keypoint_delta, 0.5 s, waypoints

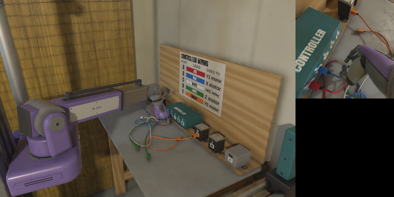R 84 673 1234, 8 83 55, 34 50 -80, 0, tips 18 37 104, 19 59 104, 7 33 73, -8 29 66, -17 31 58. Base. Camera 716, -2 39 92, 100 4 0

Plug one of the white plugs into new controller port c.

R519507506492500500493500501t500502498i501495498m500500500r500500498l501500501 B500500500
